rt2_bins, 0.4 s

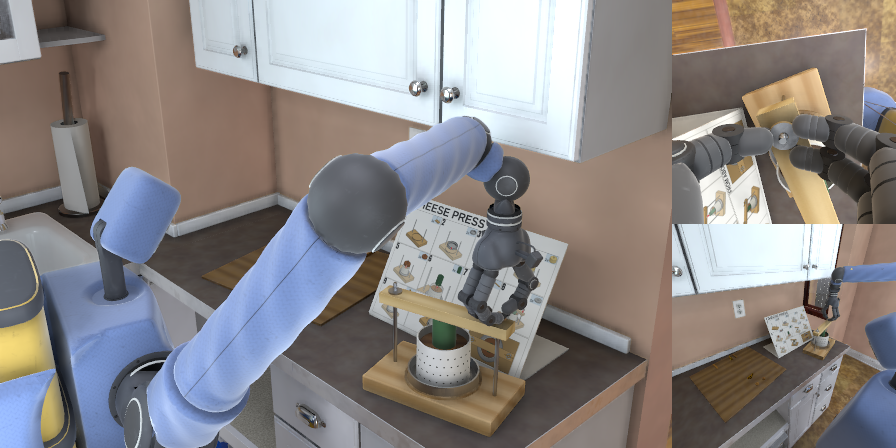R 665 -321 1122, 0 0 -100, -100 -5 0, 15, tips 0 -21 159, 15 16 160, -15 16 160. Base. Camera -139 -1287 1826, 41 83 -39, 89 -46 -3

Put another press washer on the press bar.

0 128 128 124 128 128 128 255 128 128 128 128 128 128 128 128 128 128 128 128
